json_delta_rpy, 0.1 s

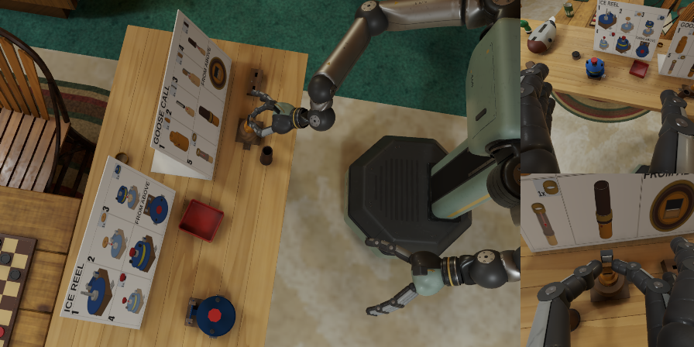R 699 6 119, 79 -15 -60, -15 -99 4, 8, tips 0 -14 144, 23 78 145, 0 12 146, -23 78 145. L 411 483 457, 86 8 -50, 7 -100 -4, 126, tips 0 76 145, 23 -74 147, 0 -74 147, -23 -74 147. Base. Camera 691 613 1650, -1 -28 -96, -100 -7 3

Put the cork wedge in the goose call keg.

{"right": {"position": {"x": 0.5, "y": 0.0, "z": -1.4}, "grip": 0.00}}
